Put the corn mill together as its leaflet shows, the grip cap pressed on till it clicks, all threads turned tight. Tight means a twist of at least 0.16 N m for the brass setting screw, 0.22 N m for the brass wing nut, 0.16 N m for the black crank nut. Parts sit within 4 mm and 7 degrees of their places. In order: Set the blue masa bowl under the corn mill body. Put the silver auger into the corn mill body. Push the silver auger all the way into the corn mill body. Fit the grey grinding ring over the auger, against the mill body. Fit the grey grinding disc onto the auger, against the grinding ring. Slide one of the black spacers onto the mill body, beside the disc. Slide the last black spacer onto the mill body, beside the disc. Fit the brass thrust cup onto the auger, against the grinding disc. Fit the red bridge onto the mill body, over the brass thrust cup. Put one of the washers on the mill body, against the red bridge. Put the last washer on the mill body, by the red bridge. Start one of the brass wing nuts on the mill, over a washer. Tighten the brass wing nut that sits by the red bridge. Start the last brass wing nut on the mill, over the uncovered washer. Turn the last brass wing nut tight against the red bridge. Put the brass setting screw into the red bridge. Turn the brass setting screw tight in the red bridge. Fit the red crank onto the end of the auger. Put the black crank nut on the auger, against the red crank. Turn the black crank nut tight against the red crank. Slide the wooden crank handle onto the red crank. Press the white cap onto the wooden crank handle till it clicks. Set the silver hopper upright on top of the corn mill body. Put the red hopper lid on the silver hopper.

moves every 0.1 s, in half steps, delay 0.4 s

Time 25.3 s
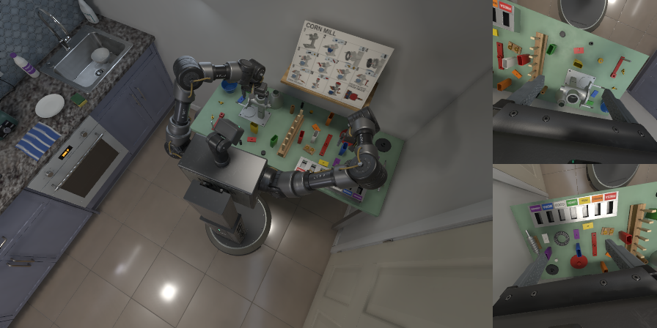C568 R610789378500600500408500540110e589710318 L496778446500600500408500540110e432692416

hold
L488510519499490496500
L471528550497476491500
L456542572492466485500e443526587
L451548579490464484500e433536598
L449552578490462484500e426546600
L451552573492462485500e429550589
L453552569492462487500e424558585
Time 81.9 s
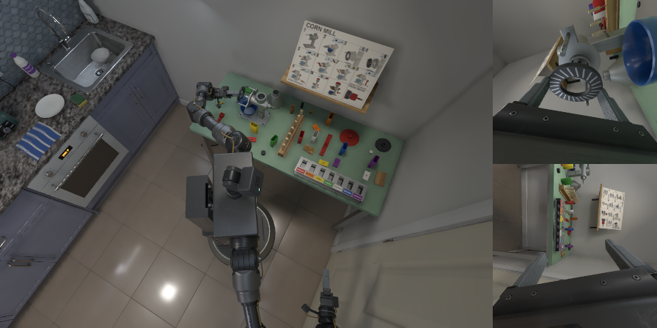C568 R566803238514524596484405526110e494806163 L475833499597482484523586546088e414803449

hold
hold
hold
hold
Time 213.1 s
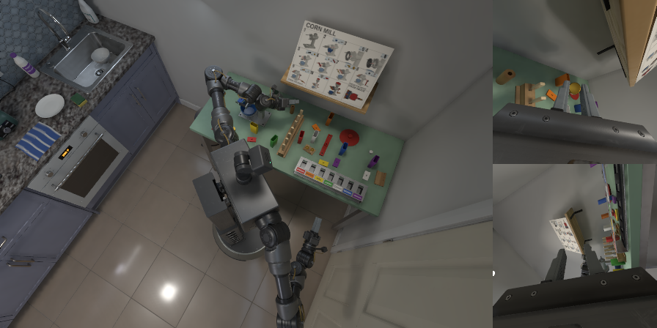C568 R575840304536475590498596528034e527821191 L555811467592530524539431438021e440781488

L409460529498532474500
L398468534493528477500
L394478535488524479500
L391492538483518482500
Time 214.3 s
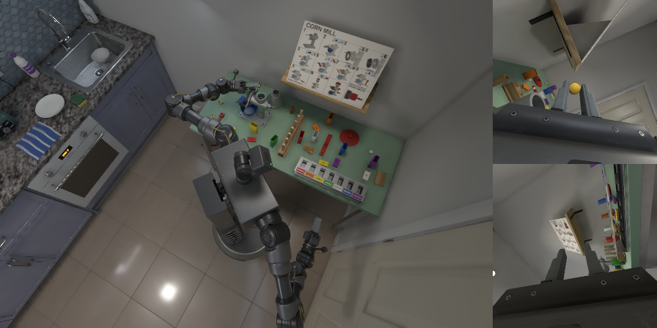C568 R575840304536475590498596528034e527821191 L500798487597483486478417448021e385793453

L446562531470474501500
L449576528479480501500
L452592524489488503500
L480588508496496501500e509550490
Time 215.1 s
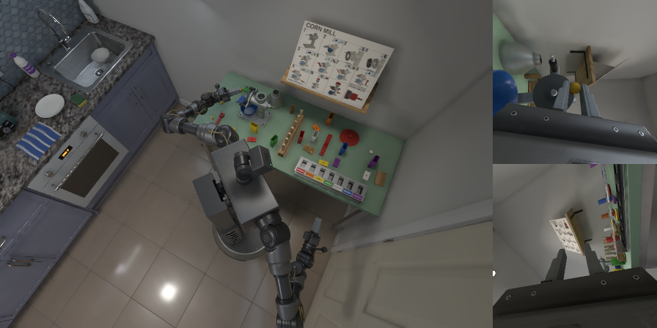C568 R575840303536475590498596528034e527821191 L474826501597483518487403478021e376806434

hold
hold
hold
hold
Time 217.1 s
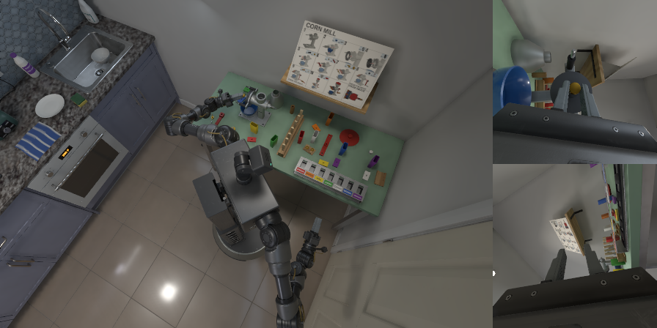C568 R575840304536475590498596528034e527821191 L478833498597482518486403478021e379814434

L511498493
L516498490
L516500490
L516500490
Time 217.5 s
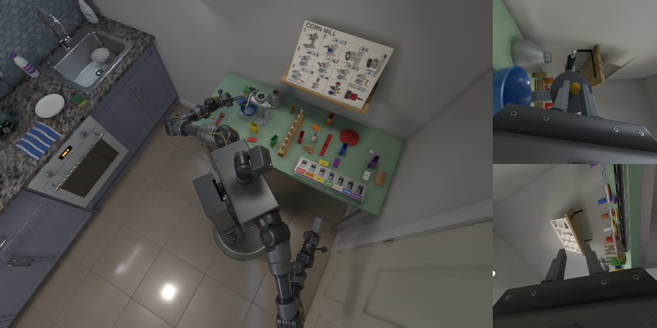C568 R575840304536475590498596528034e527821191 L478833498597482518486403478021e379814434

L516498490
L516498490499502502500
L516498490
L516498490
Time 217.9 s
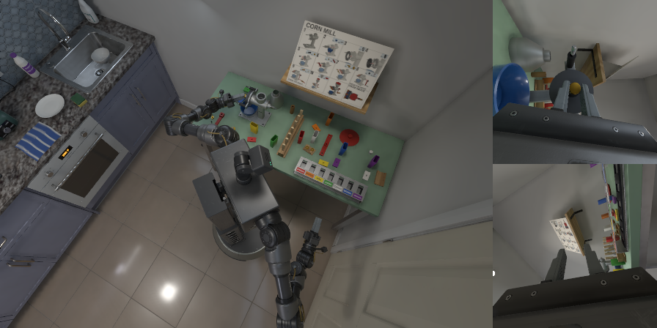C568 R575840304536475590498596528034e527821191 L480833497597482519487403478021e379814434

R503502497 L516498490
hold
hold
hold
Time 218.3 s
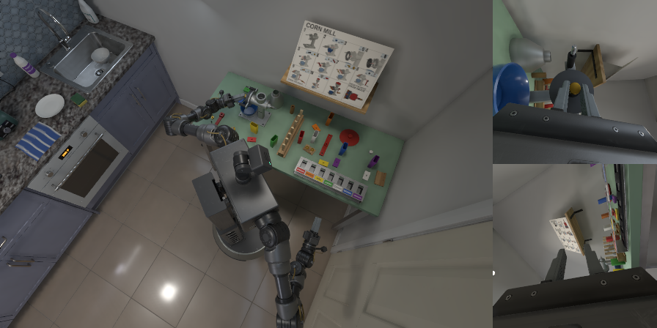C568 R574840304536475590498596528034e527821191 L480833497596483520487403478021e378814434

L516498490
hold
hold
hold
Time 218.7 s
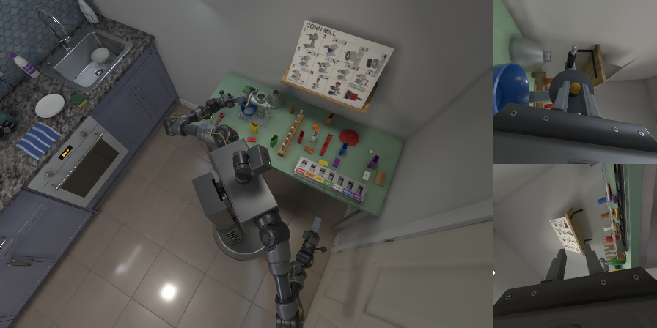C568 R574840304536475590498596528034e527821191 L480833497596483520487403478021e378814434

hold
hold
hold
hold
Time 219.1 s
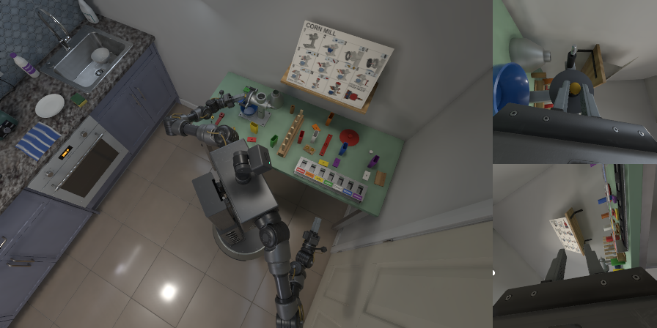C568 R574840304536475590498596528034e527821191 L480833497596483520487403478021e378814434

hold
L508498494
L503498499502504501510
hold
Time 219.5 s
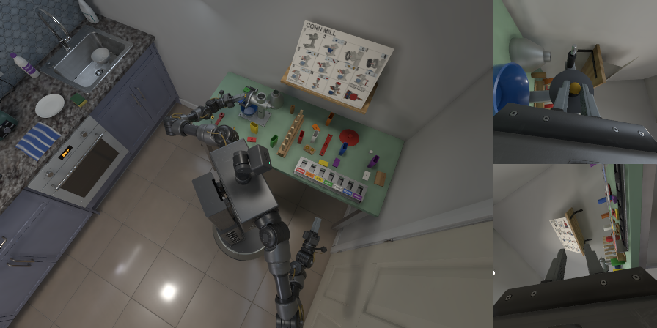C568 R574840304536475590498596528034e527821191 L480833497596483520487403478021e378814434

L503498499
R499500502 L500500500
L496502501499502502500
L490502499499510502500
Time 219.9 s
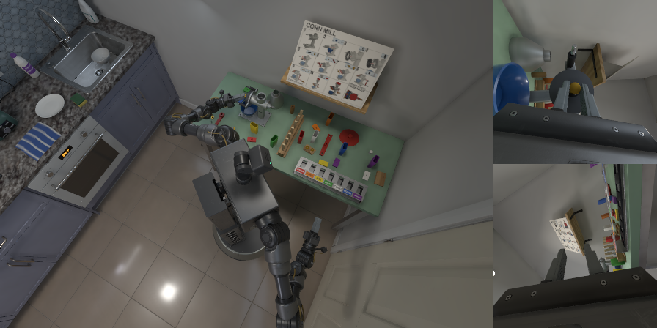C568 R575840303536475590498596528034e527821191 L481833497597483519487403477021e379814434

L484502497501518504500
L488502498504526506500
L496500501506532508500
L503500503504536508500
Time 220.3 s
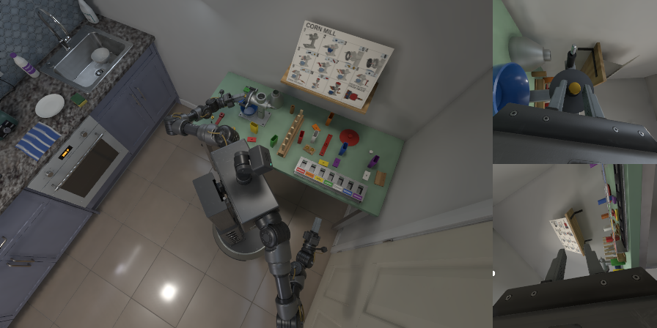C568 R575840304536475590498596528034e527821191 L481833497597483518487403477031e379813435

L503500503503536509500
L502500501506536508500
R501500498 L500498500506536508500
L500500500504534508500
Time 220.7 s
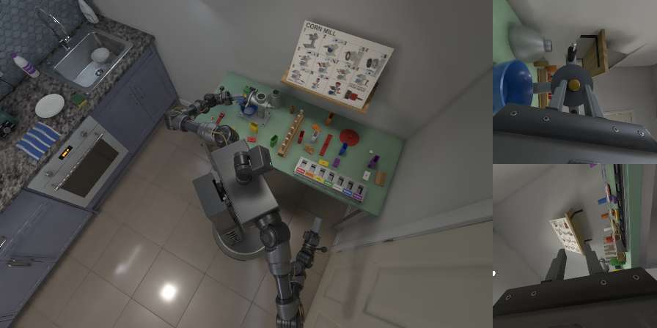C568 R575840304536475590498596528034e527821191 L478833496599487498487403478031e380809440

L497500501504534508500
L497500501504534508500
L497500501506534508500
L499500502503522505500
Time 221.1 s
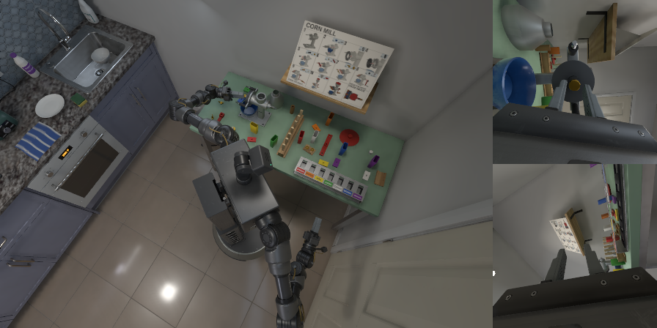C568 R575840304536475590498596528034e527821191 L478833496596493473487403478031e386803452

hold
hold
L499498497502500501469
hold
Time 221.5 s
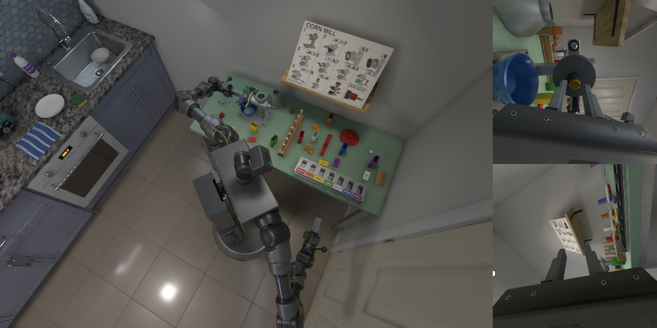C568 R575840304536475590498596528034e527821191 L478833497589499454487403478031e395798463

L500500500500500500500
hold
hold
hold
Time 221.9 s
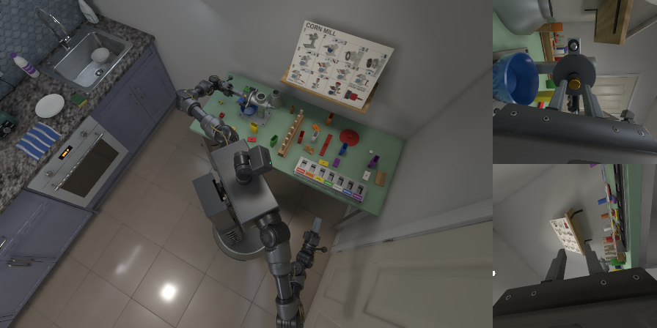C568 R575840303536475590498596528034e527821191 L478833497587500450487403478024e396798464

L503500499
L513500494
L523500487
L531500483
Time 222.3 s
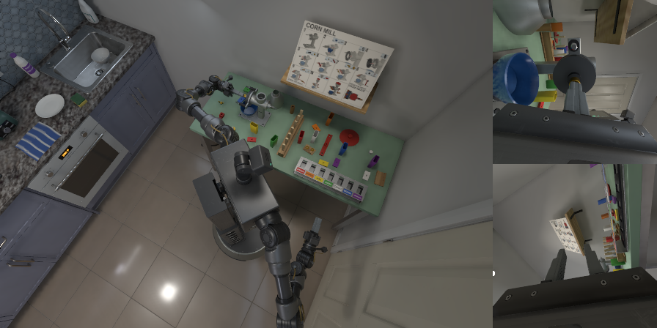C568 R575840304536475590498596528034e527821191 L478833497587500450487403478000e396798464

L536500478
L535498478
R508504494 L534498479
R509504492 L534498479
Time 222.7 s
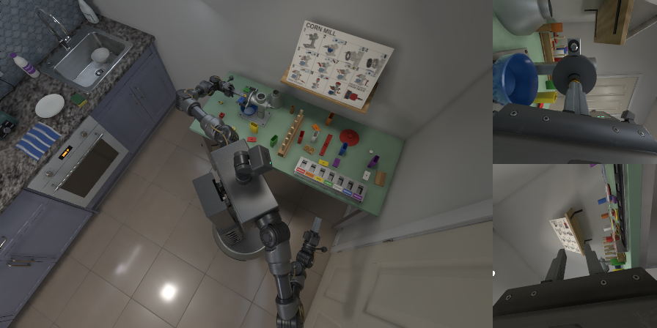C568 R574840304536475590498596528034e527821191 L479834496587499451487403478000e396798464

hold
hold
hold
R509504497
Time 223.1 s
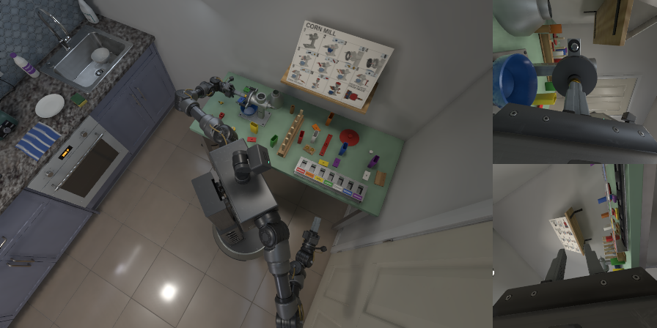C568 R574840304536475590498596527034e527821191 L480834496588499452486403478000e396798464

L528498484
hold
R509504499 L528498484
hold
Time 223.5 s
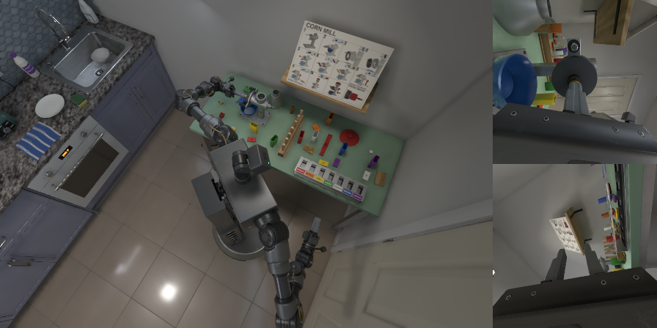C568 R573839304536475590498596527034e527821191 L480834496587499451486403478000e396798464

hold
hold
hold
hold
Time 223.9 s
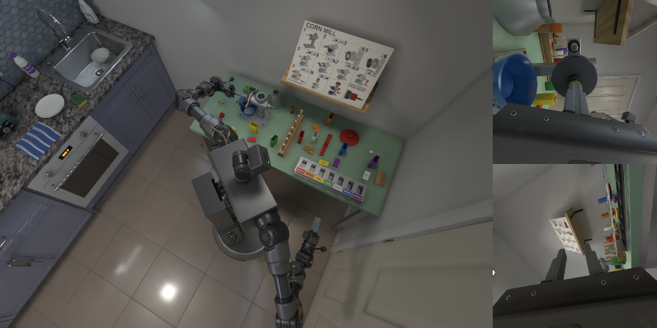C568 R574839304536475590498596527034e527821191 L480834496587499451486403478000e396798464

hold
hold
hold
hold
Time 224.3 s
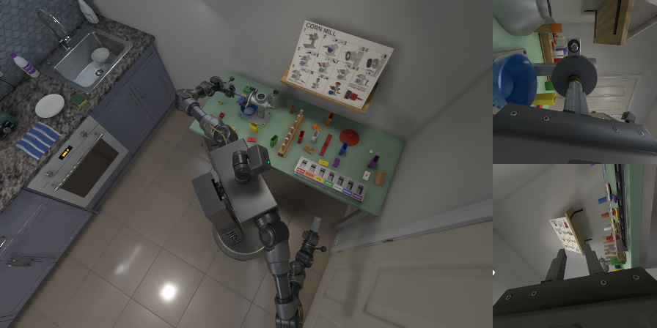C568 R574839304536475590498596527034e527821191 L480834496587499451486403478000e396797464

hold
hold
hold
hold
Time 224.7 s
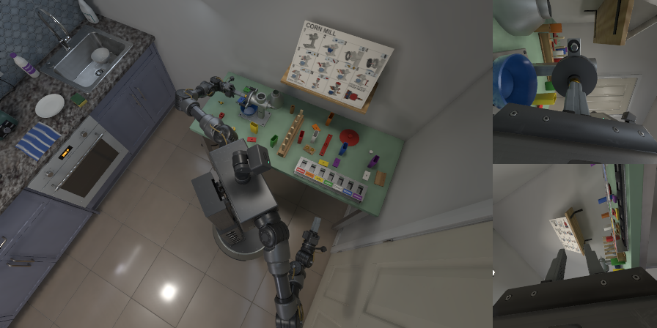C568 R574839304536475590498596527034e527821191 L480834496587499451486403478000e396797464

hold
hold
R540492486 L513500492
R573480475 L496496499
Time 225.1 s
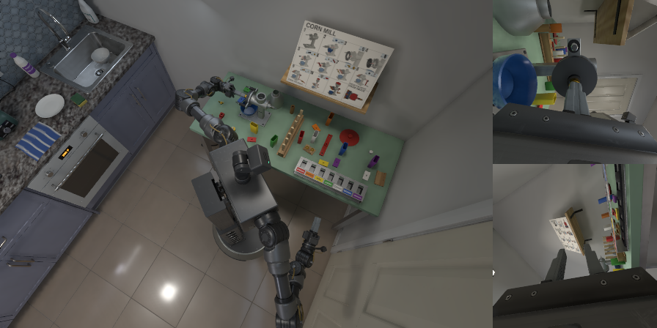C568 R574839304536475590498596527034e527821191 L480834496587499451486403478000e396797464

R594474469 L474476502
R587472471 L456450499
R582468474 L460428474
R574470478 L486416447
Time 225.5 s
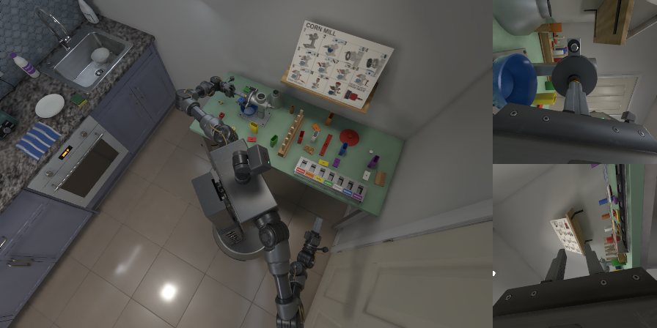C568 R578838302536475590498596528034e528821191 L480834496587499451486403478000e396798464

R553482486 L516412425
R526494492 L535418417
L545430414
R496500499 L547440412498500499500
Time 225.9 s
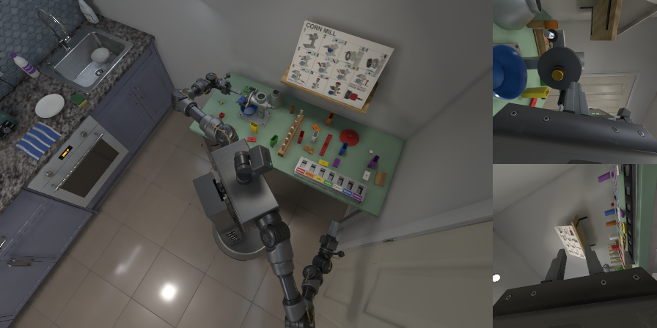C568 R595832297536475590498596528034e536815190 L474823493587500450487403478000e392793461

L554448410491506501500
R498500499 L558456412486512504500
L565464410479516508500e510506516
L569474409475518513500e519514527
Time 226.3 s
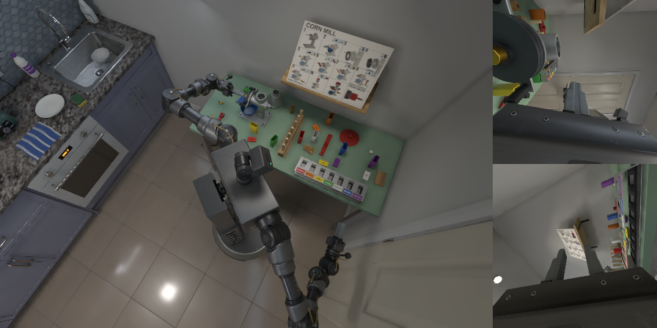C568 R601831295536475590498596528034e539813191 L481807476587500450488403478000e383781452

R500500500 L575482411475520513500
L579490412479518512500
L585502418486514512500
L590510424491512514500
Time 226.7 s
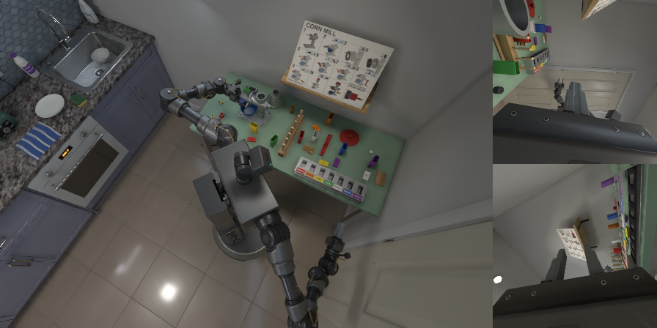C568 R600831295536475590498596528034e539813191 L493799457582498443490401489000e383778451

L594518431496508513500
L597526435500504515510
L601534442506500514509
L603540449510496514517
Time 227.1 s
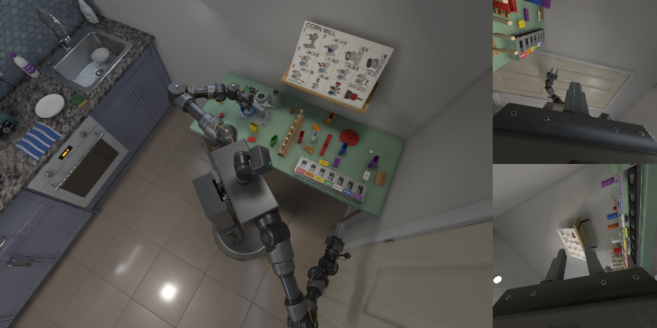C568 R600831295536475590498596528034e539813191 L509797440575498434499400503000e391780461

L606546457517494514500
L607552463521490513519
L606556471525486514500
L606560478529482514509
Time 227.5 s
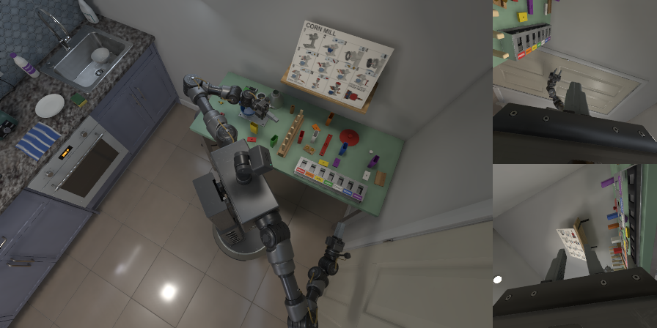C568 R600831295536475590498596528034e539813191 L528803427573506432509400502004e410782476

L601558486531478514500e636502523
L595558493534476513507
L588554501534474513500
L581554503534474513500
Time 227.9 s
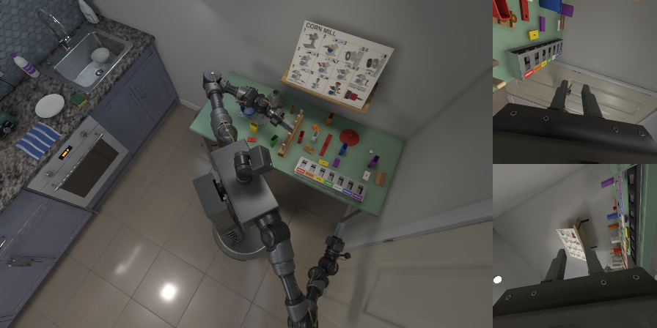C568 R600831295536475590498596528034e539813191 L549813419576522439518402488034e436786487

L575548508534474511500
L570546510534474511500
L564540510532476512500
L560534509532476512500e631452460
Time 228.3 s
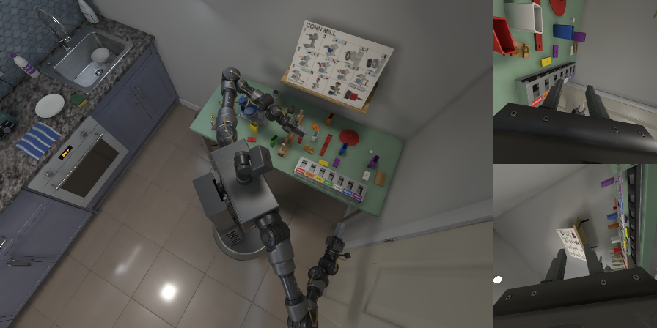C568 R600831295536475590498596528034e539813191 L565823417581538456528408473043e462787490

L558528504532478517500
L556522497531480521500
L556520491530482524500
L552524487529484528500
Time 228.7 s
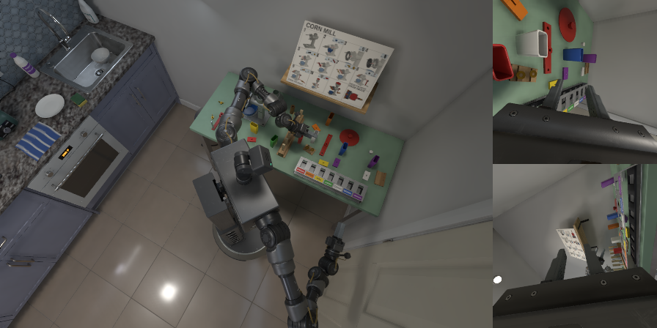C568 R600831295536475590498596528034e539813191 L581833419583553483543420459043e486784486

L544532489528484530500
L539540491528484530500
L530548497528484530500
L525552500526486531500e573498397
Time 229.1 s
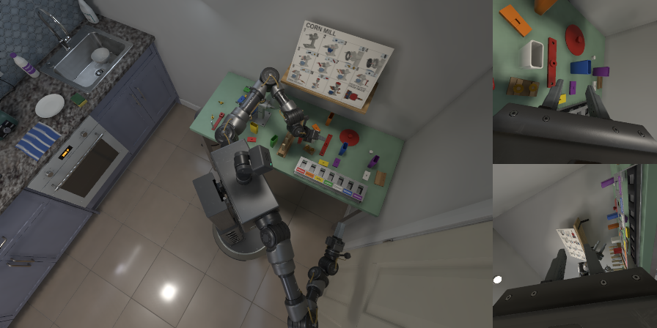C568 R600831295536475590498596528034e539813191 L592838417576565505558436450043e514770472

L520556504525486533500e563496396
L518554510523486533500e556506398
L515552518523488533500e545522412
L513554523522488530500
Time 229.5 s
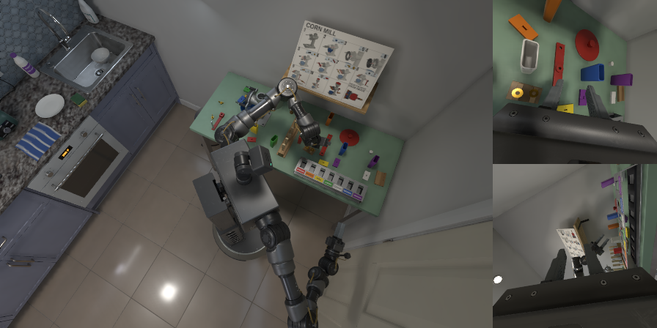C568 R600831295536475590498596528034e539813191 L599846415560576525574459446043e535764450

L513562532517490526500
L514564534513494519500
L510544526507498511500
hold
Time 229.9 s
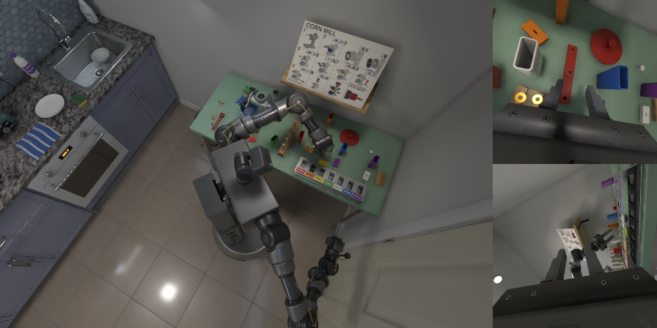C568 R600831295536475590498596528034e539813190 L603857418538582543585487449043e546766430

hold
hold
hold
hold
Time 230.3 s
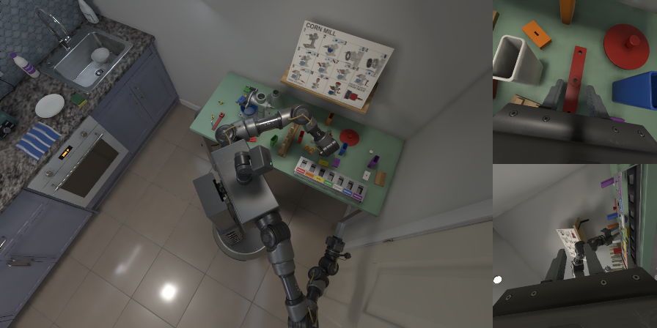C568 R600831295536475590498596528034e539813190 L606868423527582550588501452043e550776421

L502500501
hold
hold
hold
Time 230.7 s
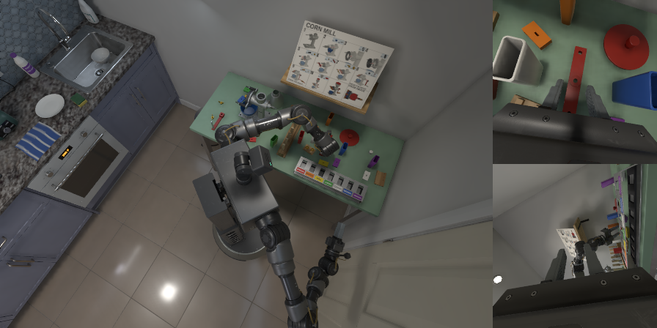C568 R600831295536475590498596528034e539813190 L606868423527582550588500452043e550776421

hold
hold
hold
hold
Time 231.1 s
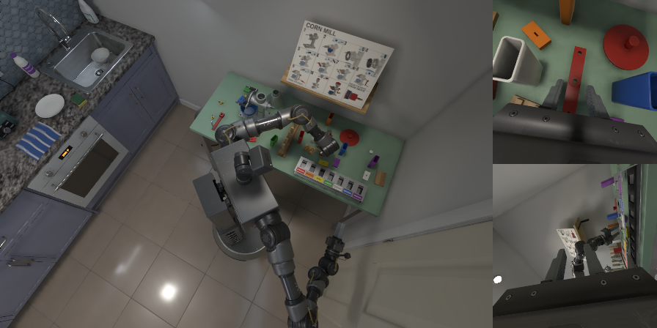C568 R600831295536475590498596528034e539813190 L606867423527582550588500452043e550776421

hold
L500500500
hold
hold
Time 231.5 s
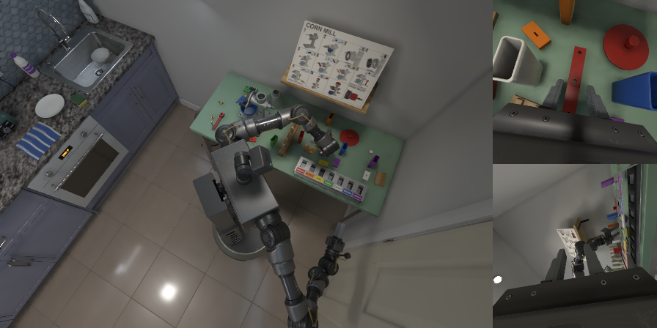C568 R600831295536475590498596528034e539813190 L606868423527582550588500452043e550776421

hold
hold
L503510509500498500500
L507520517501498498500
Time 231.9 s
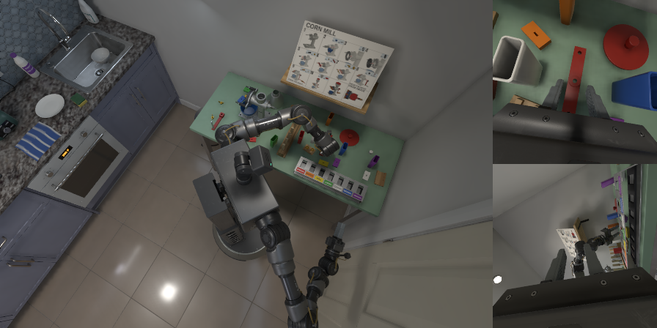C568 R600831295536475590498596528034e539813190 L606868423527582550588500452043e550776421

L510528522
L510530522
L508522515
L504510508
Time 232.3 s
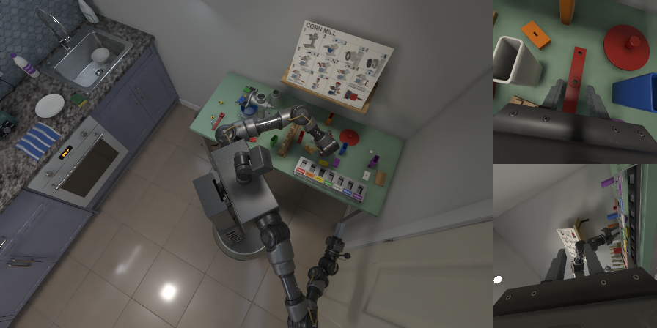C568 R600831295536475590498596528034e539813190 L606869424527582550588500453043e550777421

hold
hold
L498500499500500500460
L500500500500500500460
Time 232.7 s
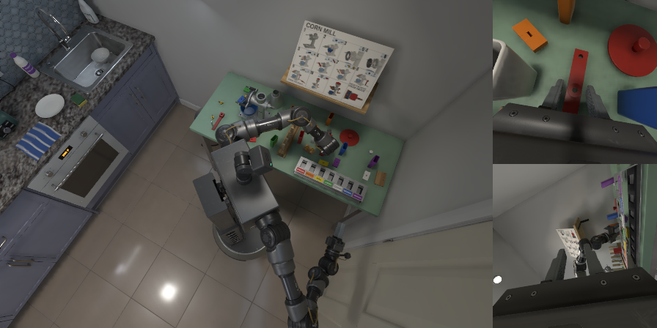C568 R600831295536475590498596528034e539813190 L608874428527582551588500453043e550781422

L500500500500500500460
hold
L500496500
L500480500
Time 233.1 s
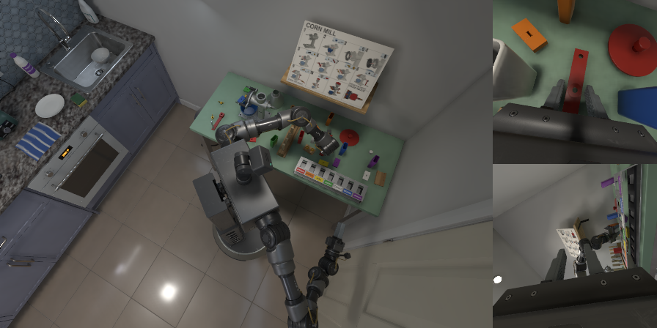C568 R600831295536475590498596528034e539813190 L608874428527582551588500453032e550781422

L500464500
L500468500
L498482499
hold
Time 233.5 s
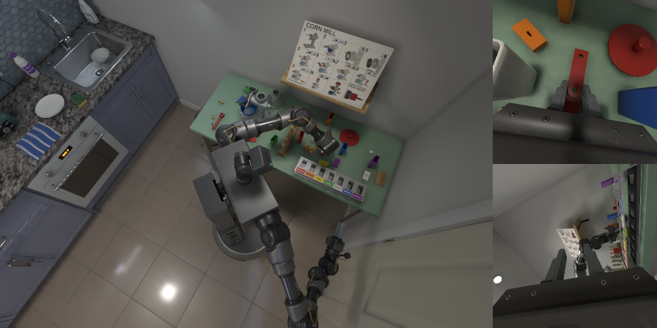C568 R600831295536475590498596528034e539813190 L608874427527582551588500453028e550781422

hold
hold
L484460491
L469420479498500499500e491430510
